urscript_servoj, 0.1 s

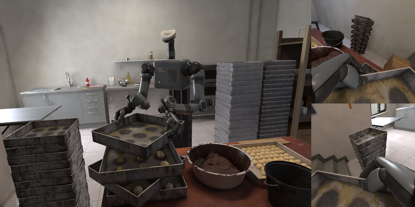R joints 17 7 -34 94 -32 -94 147, 610 -145 311, 71 10 -69, -7 -97 -21, 0, tips 17 38 123, 24 51 124, 6 54 125, -13 57 121. L joints 12 14 -20 98 -24 -79 130, 640 258 310, 70 -18 -69, -6 -98 20, 0, tips 17 -38 123, 24 -51 125, 6 -54 125, -13 -57 120. Torso joints 843. Base. Camera 1503 707 722, -83 -50 -23, -51 86 -4
servoj([0.2924, 0.1151, -0.5930, 1.6395, -0.5563, -1.6476, 2.5641]) # right
rq_move(255) # right
set_thumb([0.017, 0.038, 0.123]) # right
set_index([0.024, 0.051, 0.124]) # right
set_middle([0.006, 0.054, 0.125]) # right
set_ring([-0.013, 0.057, 0.121]) # right
servoj([0.2104, 0.2423, -0.3430, 1.7020, -0.4196, -1.3821, 2.2741]) # left
rq_move(255) # left
set_thumb([0.017, -0.038, 0.123]) # left
set_index([0.024, -0.051, 0.125]) # left
set_middle([0.006, -0.054, 0.125]) # left
set_ring([-0.013, -0.057, 0.120]) # left
set_torso([0.843])
set_base([0.000, 0.000, 0.0000])

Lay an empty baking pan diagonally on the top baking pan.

servoj([0.2769, 0.1179, -0.5931, 1.6690, -0.5613, -1.6539, 2.5627]) # right
set_thumb([0.024, 0.069, 0.107]) # right
set_index([0.022, 0.033, 0.116]) # right
set_middle([0.006, 0.042, 0.118]) # right
set_ring([-0.013, 0.052, 0.119]) # right
servoj([0.2008, 0.2388, -0.3449, 1.7292, -0.4244, -1.3970, 2.2717]) # left
set_thumb([0.024, -0.069, 0.108]) # left
set_index([0.022, -0.032, 0.116]) # left
set_middle([0.006, -0.043, 0.119]) # left
set_ring([-0.013, -0.051, 0.118]) # left
set_base([0.027, 0.001, 0.0539])
